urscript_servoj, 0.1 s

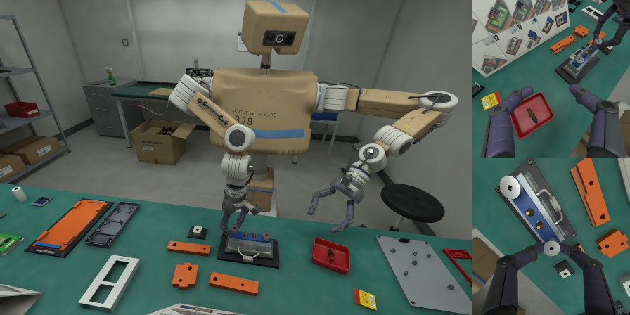R joints 105 -11 -124 68 -60 26 -152, 430 -46 100, 0 0 -100, 81 -59 0, 21, tips 0 -18 145, 0 19 146. L joints 107 66 -124 128 -25 -11 -169, 411 217 160, 46 -54 -70, -68 -73 12, 60, tips 0 38 146, 0 -38 147. Torso joints 508. Base. Camera 903 9 641, -85 -10 -51, -14 99 3
servoj([1.8401, -0.1843, -2.1633, 1.1901, -1.0460, 0.4505, -2.6591]) # right
rq_move(213) # right
set_thumb([0.000, -0.018, 0.145]) # right
set_index([0.000, 0.019, 0.146]) # right
servoj([1.8656, 1.1553, -2.1558, 2.2282, -0.4432, -0.1885, -2.9463]) # left
rq_move(134) # left
set_thumb([0.000, 0.038, 0.146]) # left
set_index([0.000, -0.038, 0.147]) # left
set_torso([0.508])
set_base([0.000, 0.000, 0.0000])

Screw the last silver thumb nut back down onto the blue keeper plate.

servoj([1.8268, -0.1898, -2.1735, 1.1740, -1.0385, 0.4490, -2.6654]) # right
rq_move(243) # right
set_thumb([0.000, 0.002, 0.136]) # right
set_index([0.000, -0.011, 0.131]) # right
rq_move(133) # left
set_base([0.000, 0.000, 0.0001])
